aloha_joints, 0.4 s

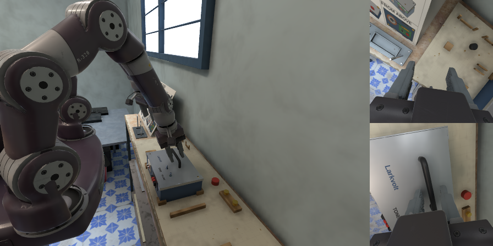R joints -33 6 36 103 -18 20 -41, 405 8 956, 29 6 -96, 96 0 29, 32. L joints 24 -1 21 124 -2 19 3, 372 330 1007, 28 14 -95, 42 -91 -1, 60. Torso joints 695. Base. Camera 196 -556 1336, 36 85 -38, 93 -37 5
[0.416, -0.025, 0.358, 2.164, -0.034, 0.325, 0.045, 0.64, -0.578, 0.109, 0.627, 1.789, -0.315, 0.350, -0.717, 0.34, 0.695, 0.000, 0.000, 0.000]

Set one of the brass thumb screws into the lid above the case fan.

[0.415, -0.025, 0.358, 2.163, -0.036, 0.325, 0.047, 0.64, -0.519, 0.079, 0.560, 1.810, -0.197, 0.403, -0.881, 0.34, 0.695, 0.000, 0.000, 0.000]
